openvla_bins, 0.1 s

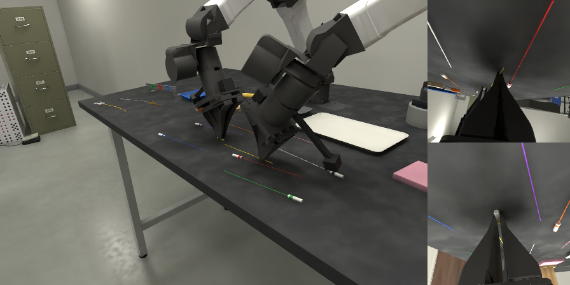R 17 -19 721, 32 95 3, 79 -29 54, 5. L 102 27 602, -34 49 80, -77 35 -54, 0. Camera 1142, -8 -91 -41

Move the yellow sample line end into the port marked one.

128 128 128 128 128 128 14 129 129 125 128 127 127 0
